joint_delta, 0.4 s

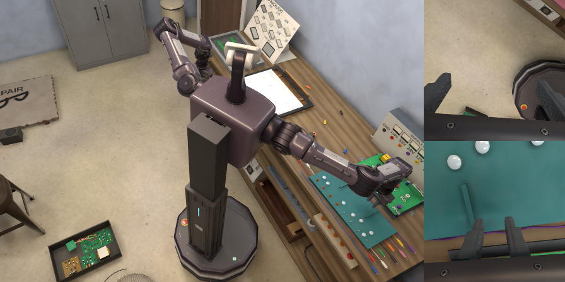R joints 26 84 -50 69 -66 3 103, 346 -626 826, 0 0 -100, 49 87 0, 27. L joints -50 122 13 95 -48 16 119, 439 454 898, 0 0 -100, 0 -100 0, 110. Torso joints 765. Base. Camera -722 -455 2223, 51 36 -78, 60 -80 2

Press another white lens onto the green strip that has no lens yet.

R501499500500498497500500 L498500501498501501500500 B470482436
